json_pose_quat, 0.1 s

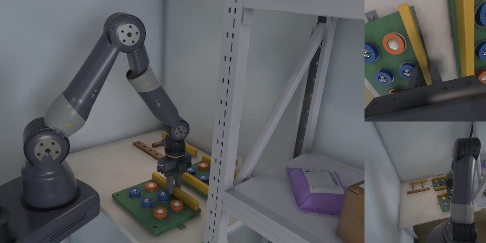R 379 -221 842, 1 0 -100, 95 -31 1, 23. Base. Camera -501 -753 1481, 81 47 -36, 52 -85 5
{"arm": {"position": [0.379, -0.221, 0.842], "rotation": [0.004, 0.809, 0.587, 0.002], "gripper": 0.023}, "base": [0.000, 0.000, 0.000]}

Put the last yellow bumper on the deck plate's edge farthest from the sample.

{"arm": {"position": [0.388, -0.217, 0.874], "rotation": [0.005, 0.809, 0.587, 0.003]}}
